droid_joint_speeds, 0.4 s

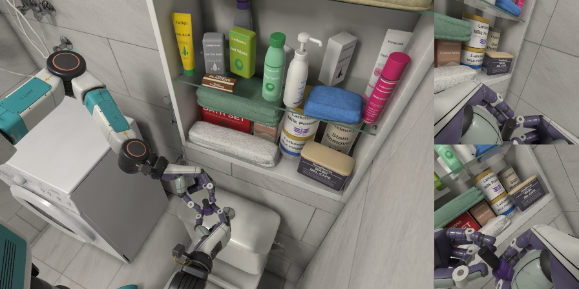R joints 30 36 -47 110 -130 26 -104, 509 34 1027, -1 95 -30, 100 0 -2, 20, tips 14 32 122, 24 67 122, 6 69 123, -8 29 64, -17 31 57. L joints 93 54 -112 126 10 -38 148, 507 42 1070, 18 -78 -59, -98 -21 -2, 29, tips 15 -25 122, 24 -69 123, 6 -69 123, -8 -31 78, -18 -32 70. Torso joints 481. Camera 465 -319 1755, 16 61 -78, 94 -32 -6

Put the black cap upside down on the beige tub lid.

[0.00, 0.00, 0.00, 0.00, 0.00, 0.00, 0.00, 0.94, 0.004, 0.001, 0.000, 0.000, 0.000, 0.000, 0.000, 0.000, 0.000, 0.000, 0.000, 0.000, 0.000, 0.000, 0.000, -0.02, 0.01, 0.01, -0.01, -0.03, 0.03, 0.02, 0.83, -0.001, -0.008, 0.000, 0.000, 0.012, 0.000, 0.000, 0.019, 0.000, 0.000, 0.000, 0.000, 0.000, 0.000, 0.000, -0.001]
